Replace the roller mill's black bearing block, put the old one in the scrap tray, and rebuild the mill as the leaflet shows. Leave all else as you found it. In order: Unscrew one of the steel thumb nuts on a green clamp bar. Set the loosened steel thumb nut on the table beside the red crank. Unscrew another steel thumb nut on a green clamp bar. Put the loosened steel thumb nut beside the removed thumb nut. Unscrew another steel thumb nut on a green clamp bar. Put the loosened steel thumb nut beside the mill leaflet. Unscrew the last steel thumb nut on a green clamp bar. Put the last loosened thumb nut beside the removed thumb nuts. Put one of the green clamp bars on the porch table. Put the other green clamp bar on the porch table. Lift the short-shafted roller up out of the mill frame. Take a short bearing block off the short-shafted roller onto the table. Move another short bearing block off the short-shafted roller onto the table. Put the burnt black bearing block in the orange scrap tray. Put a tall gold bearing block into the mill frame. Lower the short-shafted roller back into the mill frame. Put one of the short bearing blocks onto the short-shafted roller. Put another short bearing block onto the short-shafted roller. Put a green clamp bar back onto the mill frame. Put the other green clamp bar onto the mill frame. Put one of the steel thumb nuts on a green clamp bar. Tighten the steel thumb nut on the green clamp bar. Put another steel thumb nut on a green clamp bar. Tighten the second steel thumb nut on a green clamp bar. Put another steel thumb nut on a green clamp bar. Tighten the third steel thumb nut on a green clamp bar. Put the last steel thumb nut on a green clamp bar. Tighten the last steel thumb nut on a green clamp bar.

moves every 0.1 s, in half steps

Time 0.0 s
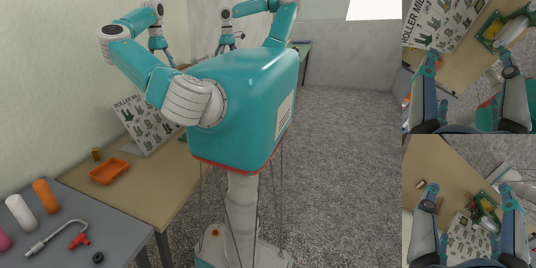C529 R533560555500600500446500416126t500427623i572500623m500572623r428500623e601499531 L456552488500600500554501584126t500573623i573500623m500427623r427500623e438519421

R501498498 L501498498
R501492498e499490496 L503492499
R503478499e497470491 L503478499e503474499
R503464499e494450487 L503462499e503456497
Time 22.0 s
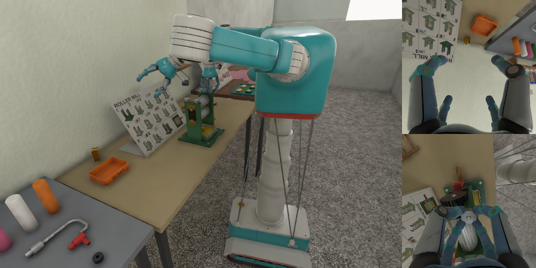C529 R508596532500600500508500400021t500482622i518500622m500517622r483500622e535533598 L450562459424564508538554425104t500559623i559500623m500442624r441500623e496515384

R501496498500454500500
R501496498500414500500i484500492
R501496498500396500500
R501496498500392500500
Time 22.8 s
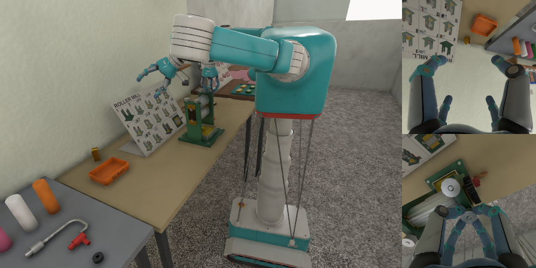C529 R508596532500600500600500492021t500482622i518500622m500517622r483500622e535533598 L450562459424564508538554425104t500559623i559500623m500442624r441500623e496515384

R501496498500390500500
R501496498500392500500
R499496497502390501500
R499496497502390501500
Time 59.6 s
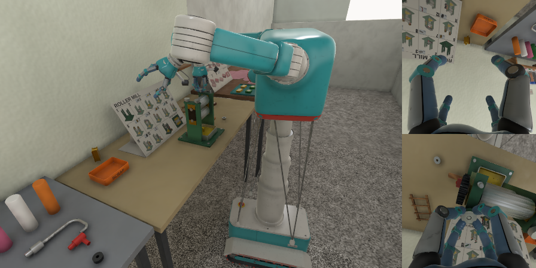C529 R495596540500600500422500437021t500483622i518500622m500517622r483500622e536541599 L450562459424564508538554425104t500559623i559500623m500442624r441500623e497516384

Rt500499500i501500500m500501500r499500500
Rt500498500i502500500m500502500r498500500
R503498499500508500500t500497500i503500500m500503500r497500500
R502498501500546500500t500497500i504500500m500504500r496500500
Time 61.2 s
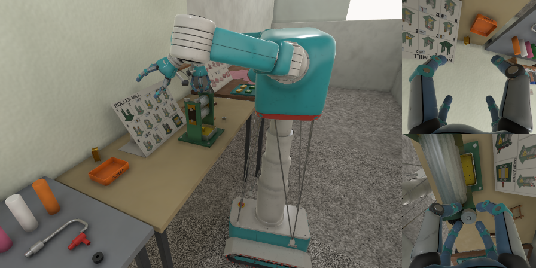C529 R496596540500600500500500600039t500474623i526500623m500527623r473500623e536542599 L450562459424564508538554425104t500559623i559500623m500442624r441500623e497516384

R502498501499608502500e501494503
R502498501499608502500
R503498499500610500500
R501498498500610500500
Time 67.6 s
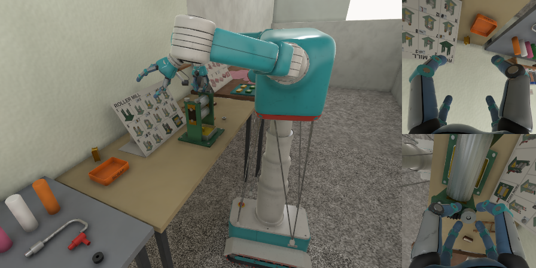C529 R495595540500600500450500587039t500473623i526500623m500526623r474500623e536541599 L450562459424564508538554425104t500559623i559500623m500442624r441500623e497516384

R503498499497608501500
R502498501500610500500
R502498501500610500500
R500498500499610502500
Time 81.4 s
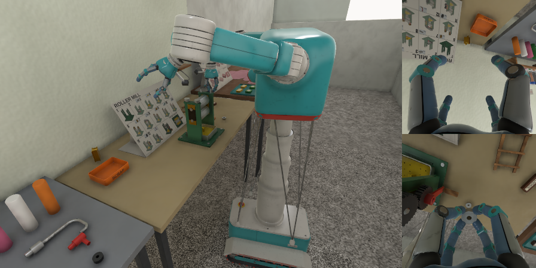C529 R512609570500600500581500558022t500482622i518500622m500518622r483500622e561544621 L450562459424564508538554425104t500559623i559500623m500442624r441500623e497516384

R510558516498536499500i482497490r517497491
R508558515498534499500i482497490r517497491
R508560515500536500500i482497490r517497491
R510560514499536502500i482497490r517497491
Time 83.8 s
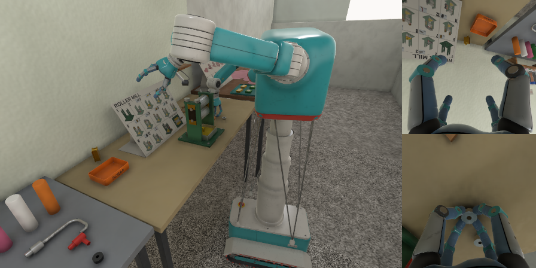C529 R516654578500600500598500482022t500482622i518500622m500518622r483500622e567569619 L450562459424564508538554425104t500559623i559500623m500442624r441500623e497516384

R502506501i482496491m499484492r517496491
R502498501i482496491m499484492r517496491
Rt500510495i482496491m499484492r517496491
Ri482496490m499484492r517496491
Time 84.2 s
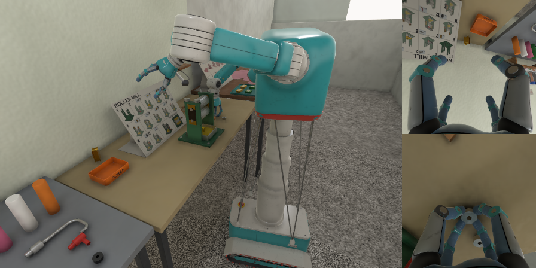C529 R517654578500600500598500482022t500482622i518500622m500518622r483500622e567569619 L450562459424564508538554425104t500559623i559500623m500442624r441500623e497516384

Ri482496490m499484492r517496491
Ri482496490m499484492r517496491
Ri482496490m499484492r517496491
Rt500506497i489497495m500490496r511497495
Rt500501499i498500499m500498499r502500499
Rt500499500i501500500m500501500r499500500
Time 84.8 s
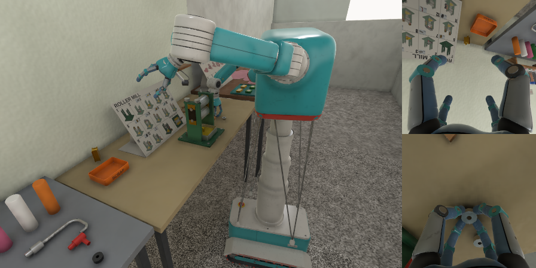C529 R517654578500600500598500482024t500481622i519500622m500519622r482500622e567569619 L450562459424564508538554425104t500559623i559500623m500442624r441500623e497516384

Rt500498500i502500500m500502500r498500500
Rt500497500i503500500m500503500r497500500
Rt500495500i505500500m500505500r494500500
Rt500495500i505500500m500506500r494500500
Ri504500501r495500501
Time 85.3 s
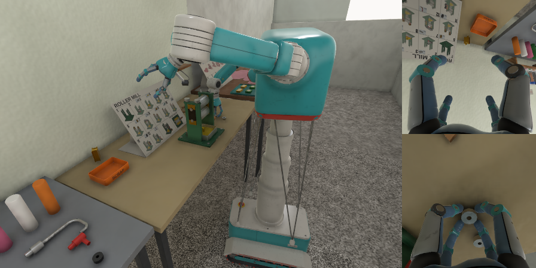C529 R517654578500600500598500482034t500476622i524500622m500523622r477500622e567569619 L450562459424564508538554425104t500559623i559500623m500442624r441500623e497516384

Rt500498501m500503501
hold
Ri501500500r499500500
Rt500499500
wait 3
R500480500
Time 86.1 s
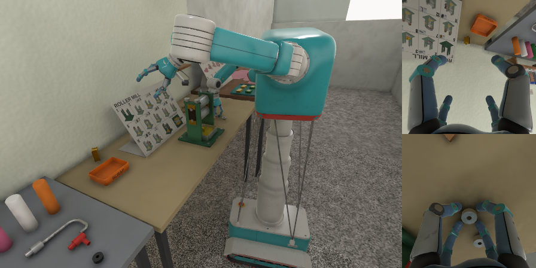C529 R517654578500600500598500482040t500473623i527500623m500527623r474500623e567569619 L450562459424564508538554425104t500559623i559500623m500442624r441500623e497516384

R503456499500502500500
R501428496500512500500
R500406494500524500500i501500500m500501500r499500500
R500394487500532500500
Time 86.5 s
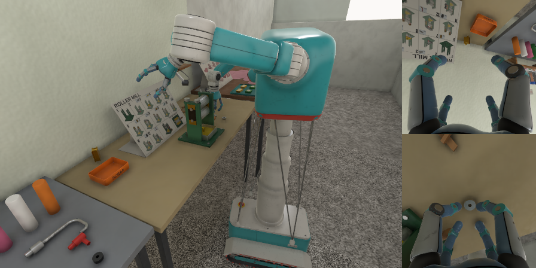C529 R516640577500600500596500473040t500473623i527500623m500527623r473500623e568563621 L450562459424564508538554425104t500559623i559500623m500442624r441500623e497516384

R498392480500534500500
R497392476500534500500
R496394473500532500500
R495392471500532500500e475452494
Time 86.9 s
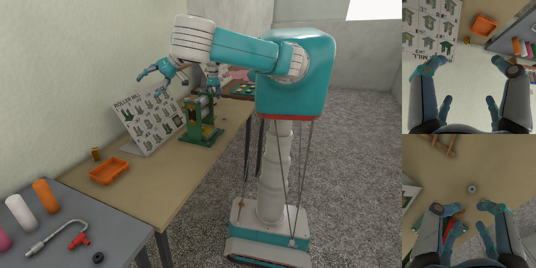C529 R515617573499600500587501450041t500473623i527500623m500527623r473500623e566553623 L450562459424564508538554425104t500559623i559500623m500442624r441500623e497516384

R493394468500534500500e471452491
R490400461501536498500e464456486
R487408450501536498500
R482426433500536500500
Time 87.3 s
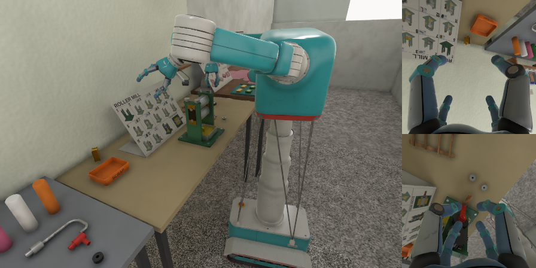C529 R512596564500600500571500429041t500473623i527500623m500527623r473500623e557544619 L450562459424564508538554425104t500559623i559500623m500442624r441500623e497516384

R478446417500536500500
R474468405498536499500
R470482398498536499500
R469492395499534502500
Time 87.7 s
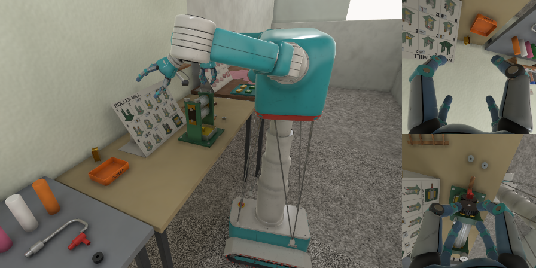C529 R507588547500600500552500415041t500473623i527500623m500527623r473500623e541542606 L450562459424564508538554425104t500559623i559500623m500442624r441500623e497516384

R469494395499534502500
R471496396499534502500
R471496396500532500500
R469494393498532499500
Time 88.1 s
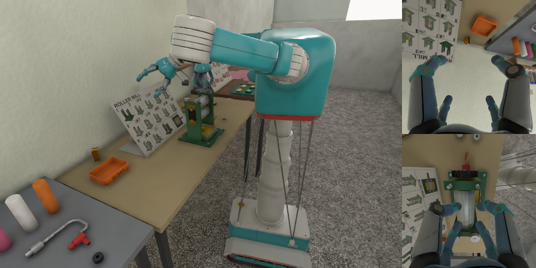C529 R498587522500600501526501404041t500473623i527500623m500527623r473500623e528541586 L450562459424564508538554425104t500559623i559500623m500442624r441500623e497516384

R471496396497532501500
R474500410499530502500
R481504429499526502500
R488510454
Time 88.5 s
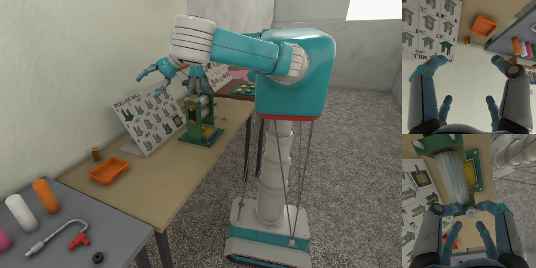C529 R492587502500600500504500400041t500473623i527500623m500527623r473500623e522540567 L450562459424564508538554425104t500559623i559500623m500442624r441500623e497516384

R495516477499504502500
R499512491
hold
hold
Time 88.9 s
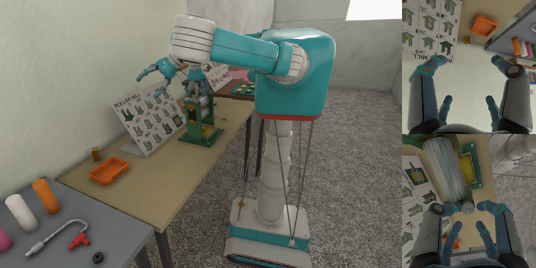C529 R491590499499600500502500400041t500473623i527500623m500527623r473500623e521541564 L450562459424564508538554425104t500559623i559500623m500442624r441500623e497516384

hold
hold
R501512503t500502499i497500499m500496499r503500499
R501524504t500507498i490500497m500490497r509500497
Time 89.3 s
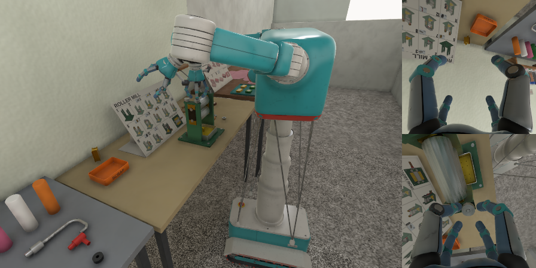C529 R491592500499600500503500400038t500474623i526500623m500526623r474500623e521542564 L450562459424564508538554425104t500559623i559500623m500442624r441500623e497516384

R501528504t500502499i497500499m500496499r503500499
R499524502t500506498i491500497m500491497r509500497
R502514501t500497502i503500502m500504502r497500502
Rt500497502i504500502
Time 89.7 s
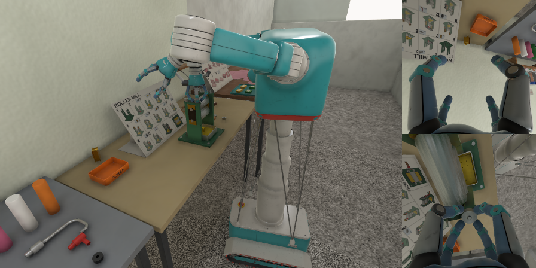C529 R491596500499600500503500400031t500477622i521500622m500521622r479500622e522544565 L450562459424564508538554425104t500559623i559500623m500442624r441500623e497516384

Rm500506502
Rt500504500i498500501m500497501r502500501
Rt500506500i496500500m500495500r504500500
R501500498t500506500i495500500m500494500r505500500
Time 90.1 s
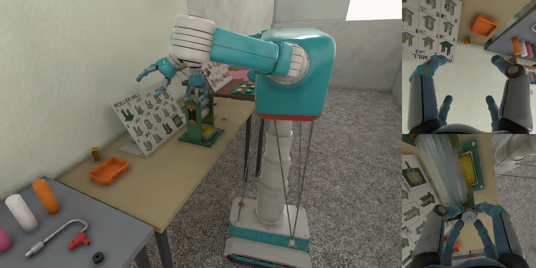C529 R491596500499600500503500400028t500480623i522500623m500521624r479500623e522544565 L450562459424564508538554425104t500559623i559500623m500442624r441500623e497516384

Rt500505500i495500500m500495500r505500500
Rt500504498i494500498m500494497r506500498
R502498501t500508496i488500495m500487494r512500495
Rt500511494i483500491m500483491r515500492
Rt500509496i487500494m500486494r511500495
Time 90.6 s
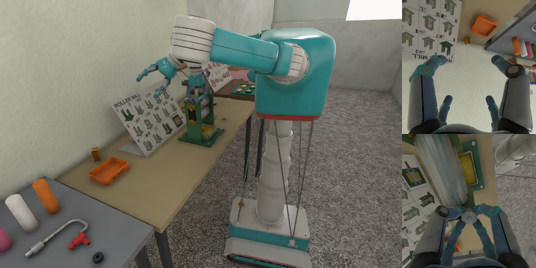C529 R491596500499600500503500400021t500483622i518500623m500518623r483500622e522545565 L450562459424564508538554425104t500559623i559500623m500442624r441500623e497516384

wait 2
Rr511500495
hold
R502496501
hold
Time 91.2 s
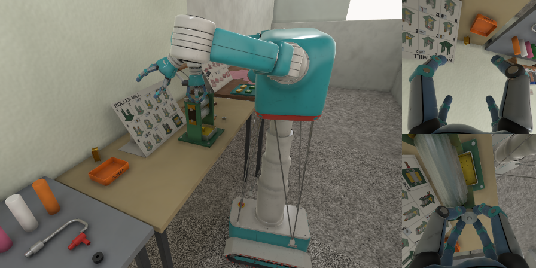C529 R491596500499600500503500400021t500483623i518500623m500518623r483500622e522545565 L450562459424564508538554425104t500559623i559500623m500442624r441500623e497516384

hold
hold
R502496501500456500500
R502496501501412498500
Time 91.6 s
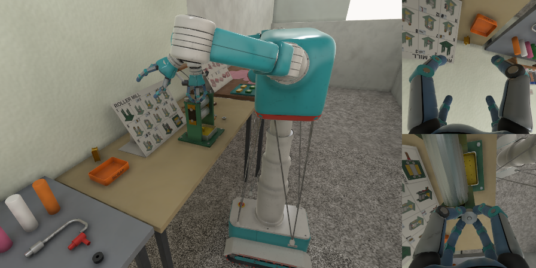C529 R491596500499600500515500401021t500483623i518500623m500518623r483500622e522544565 L450562459424564508538554425104t500559623i559500623m500442624r441500623e497516384

R502496501503394499500
R502496501502392501500t500509496i486500493m500484492r513500494
R502496501502390501500t500511495i484500492m500482491r515500493
R501496503502390501500t500512493i482500490m500481489r516500491
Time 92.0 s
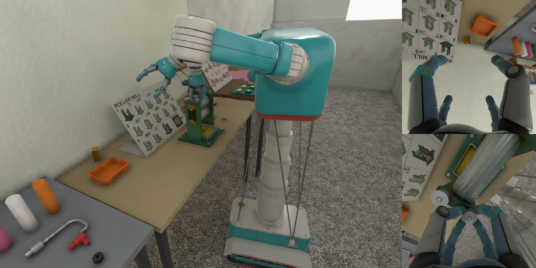C529 R491596500500600500581500441021t500483623i518500622m500518623r483500622e522543565 L450562459424564508538554425104t500559623i559500623m500442624r441500623e497516384

R501496503502392501500t500512494
R501496503502392501500
R501496503502392501500i483500491
R501494503503390499500
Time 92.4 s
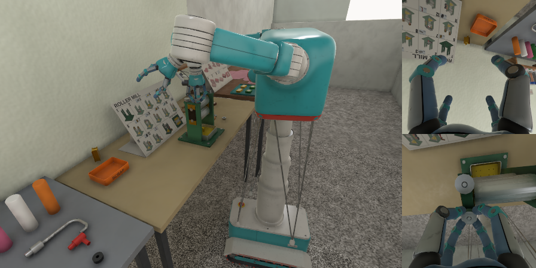C529 R491596500500600500596500527021t500483623i517500622m500517623r483500622e522542565 L450562459424564508538554425104t500559623i559500623m500442624r441500623e497516384

R501494503503392499500
R501496503502392501500
R501496503500392500500
R501496503502390501500
